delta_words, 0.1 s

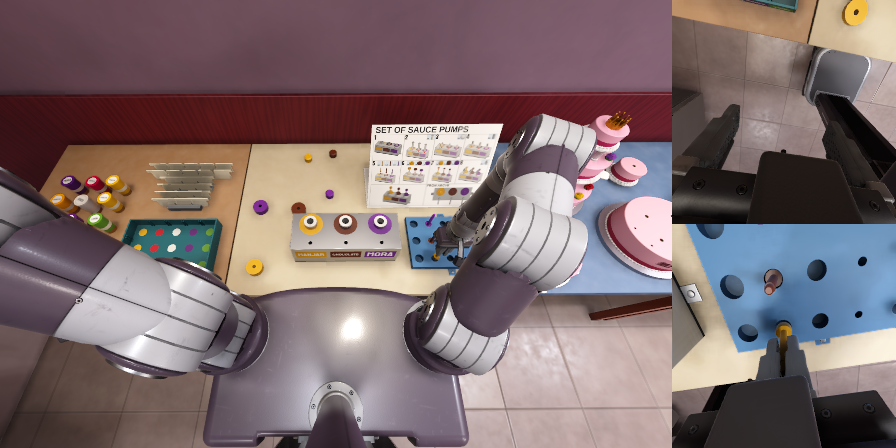R 333 792 326, 0 100 0, 100 0 1, 9. L -415 562 134, 0 100 0, 100 0 1, 94. Base. Head 0 62. Camera 880, 0 88 47, 100 0 0

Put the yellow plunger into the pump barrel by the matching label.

R left 6 up 41 away 1 tipaway 0 close 3 L near 1 tipaway 0 B500500500
